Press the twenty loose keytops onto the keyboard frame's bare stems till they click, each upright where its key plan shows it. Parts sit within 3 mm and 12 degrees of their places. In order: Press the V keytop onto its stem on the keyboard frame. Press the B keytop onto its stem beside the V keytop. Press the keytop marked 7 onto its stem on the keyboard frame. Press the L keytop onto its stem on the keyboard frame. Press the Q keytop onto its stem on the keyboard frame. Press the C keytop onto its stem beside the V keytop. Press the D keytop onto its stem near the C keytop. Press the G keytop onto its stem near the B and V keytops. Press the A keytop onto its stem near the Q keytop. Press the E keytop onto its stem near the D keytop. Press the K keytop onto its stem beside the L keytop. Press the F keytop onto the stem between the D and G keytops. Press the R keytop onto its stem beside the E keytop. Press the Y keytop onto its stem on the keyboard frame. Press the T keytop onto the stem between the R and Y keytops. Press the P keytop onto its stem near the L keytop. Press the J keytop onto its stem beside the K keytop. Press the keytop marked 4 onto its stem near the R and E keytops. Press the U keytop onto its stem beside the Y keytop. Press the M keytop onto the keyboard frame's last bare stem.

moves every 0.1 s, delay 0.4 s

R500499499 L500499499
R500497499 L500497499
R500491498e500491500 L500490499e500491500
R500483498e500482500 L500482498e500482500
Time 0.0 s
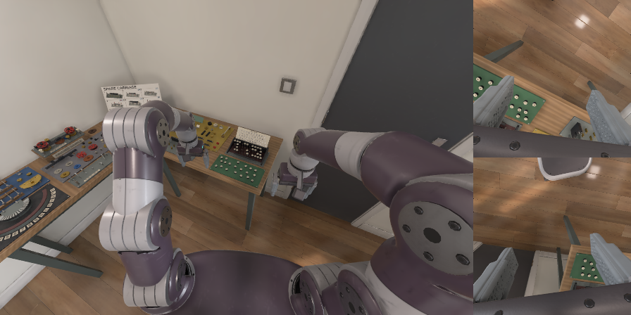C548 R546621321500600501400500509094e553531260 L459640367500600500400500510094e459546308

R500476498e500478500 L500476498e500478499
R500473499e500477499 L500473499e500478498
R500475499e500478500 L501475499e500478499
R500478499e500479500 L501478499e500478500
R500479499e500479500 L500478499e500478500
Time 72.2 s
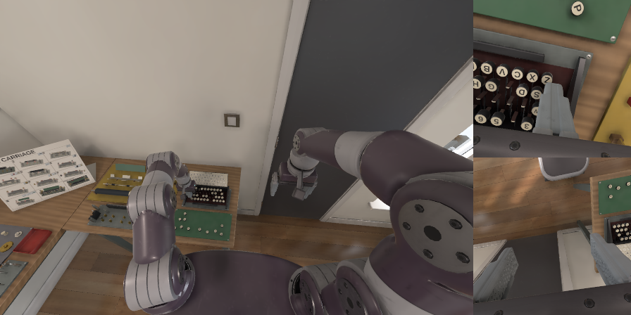C548 R546621321500600500400500509094e553530259 L435717373500600500400500506020e443600335

L495506447499453500500
L495508448499453500500
L496508453499453500500
L497507463500453500500
L498506473500455500500
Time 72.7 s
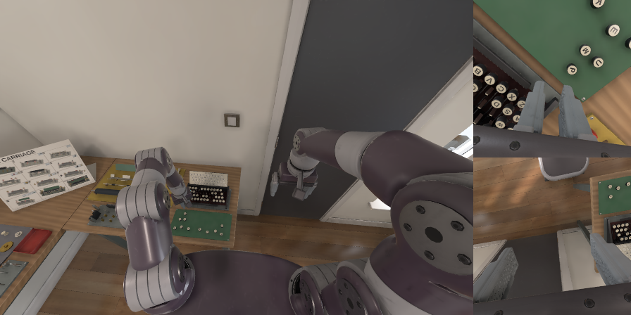C548 R546620321500600500400500509094e553530260 L433717351500600501422501438022e438594330

L499508485500464500500
L501510494500475500500
L501507498499487500500
hold
L501499499500500500500
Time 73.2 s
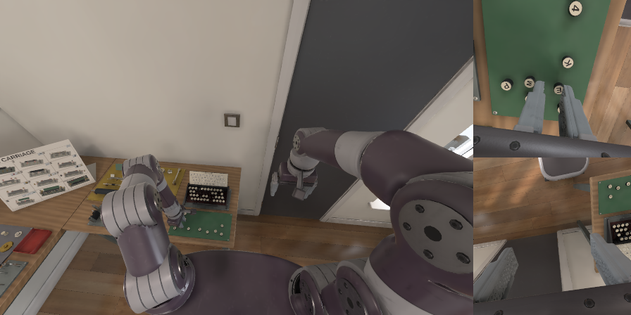C548 R546620321500600500400500509094e553530260 L431722332500600500498500400022e434596322

hold
hold
L500502500
L500506500
L500505500
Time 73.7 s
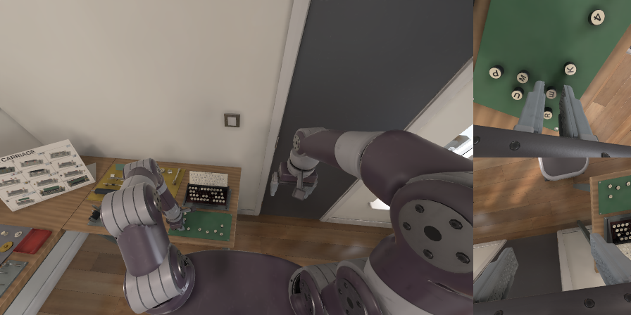C548 R546620321500600500400500509094e553530260 L431724331500600500516500401022e434598322

L501502499500500500488
hold
hold
hold
L500497499500501500500
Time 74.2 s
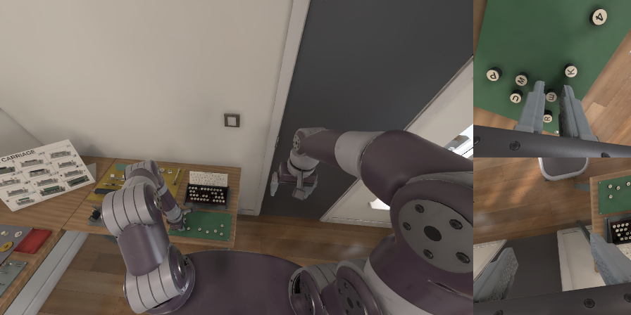C548 R546620321500600500400500509094e553530260 L431726331500600500515500401022e434600322

L500490499500508500496
L501484501501518500505
L503485510501530500500
Re500500500 L507489520500539500500e504491522
L511490534499542500500e511493526
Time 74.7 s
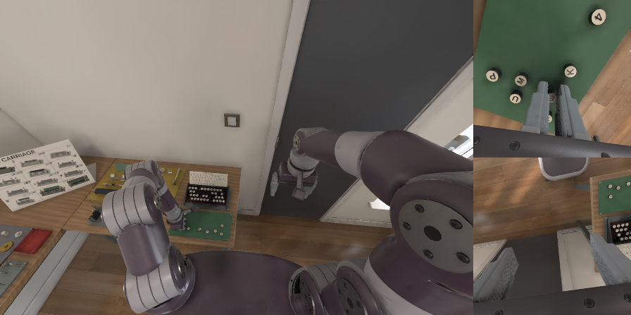C548 R546620321500600500400500509094e553530260 L431724331500600500510500401014e434598322

L513489547500543500500e518496518
L515488555501544500500e520499514
L517488557501544500500
L516489556501543500500
L515492550500542499500
